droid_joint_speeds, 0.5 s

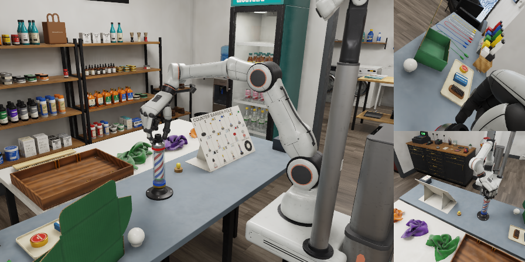R joints -3 26 73 8 94 -119, 647 168 270, 0 -1 -100, 5 100 -1, 27, tips 22 33 176, 22 101 178, 9 62 105, -14 57 94, -30 56 85. Torso joints 530. Base. Camera -293 992 714, 63 -71 -32, -75 -66 1

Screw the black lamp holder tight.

[-0.04, 0.27, -0.42, -0.37, 0.65, -0.72, 0.97, 0.000, 0.025, -0.002, 0.002, -0.024, -0.003, 0.002, -0.001, -0.008, 0.000, 0.002, -0.008, 0.001, 0.000, -0.008, 0.000, 0.000, 0.000, 0.000]
